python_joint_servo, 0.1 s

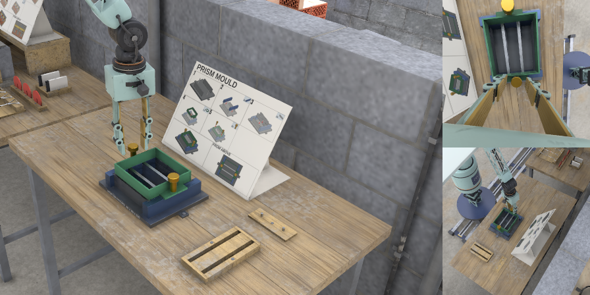R joints 19 34 113 0 33 -91, 686 -230 124, 0 0 -100, -95 32 0, 56. Torso joints 138. Base. Camera -119 -1275 912, 64 56 -52, 68 -73 5
arm.servo_j([0.339, 0.590, 1.972, 0.003, 0.577, -1.588])
arm.gripper.move(0.056)
torso.move(0.138)
base.move(0.000, 0.000, 0.000)

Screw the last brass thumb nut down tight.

arm.gripper.move(0.016)
